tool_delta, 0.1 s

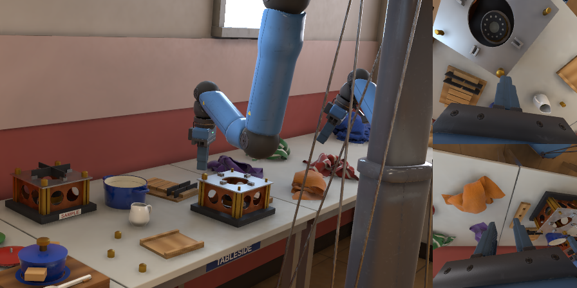R 381 384 1848, -39 91 15, -35 0 -94, 34. L -11 462 1679, 0 100 0, -27 0 -96, 0. Base. Camera 613, 2 23 97, 100 -7 0

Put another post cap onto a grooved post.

R500500500500500500500 L479543511500500522515 B500500500
